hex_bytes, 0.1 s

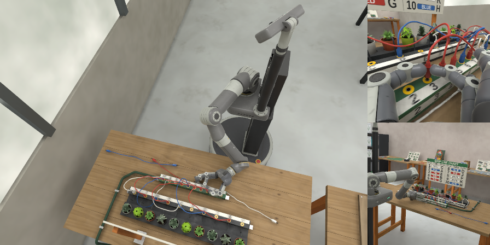R 6 1478 368, -81 6 -58, -58 0 81, 5, tips 0 -16 158, 30 94 176, 0 12 161, -30 95 176. Base. Camera 1547, -8 86 50, 100 9 0

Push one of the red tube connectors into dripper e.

7DD8067FF800800800FFF800800800800800800800800800800800800800800800
